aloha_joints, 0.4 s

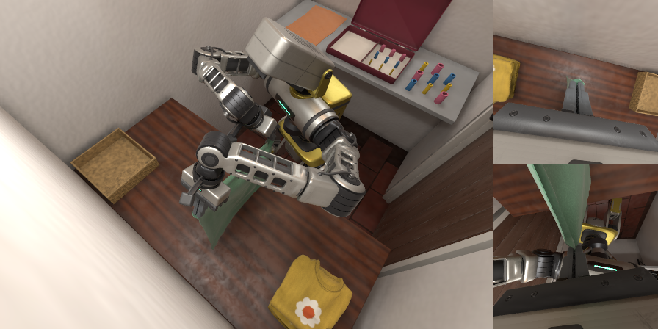R joints 115 -4 -76 77 144 -101 73, 241 107 1179, -51 7 -86, 30 -92 -26, 2. L joints 130 36 -106 81 -79 93 63, 531 227 1180, 35 14 -93, 38 -93 0, 2. Torso joints 387. Base. Camera 554 479 1811, -27 -43 -86, -87 48 3
[2.270, 0.622, -1.854, 1.413, -1.386, 1.632, 1.105, 0.02, 1.999, -0.075, -1.319, 1.337, 2.507, -1.771, 1.278, 0.02, 0.387, 0.000, 0.000, 0.000]

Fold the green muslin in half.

[2.278, 0.624, -1.852, 1.402, -1.383, 1.643, 1.092, 0.00, 2.008, -0.084, -1.311, 1.321, 2.516, -1.772, 1.282, 0.00, 0.387, 0.000, 0.000, 0.000]
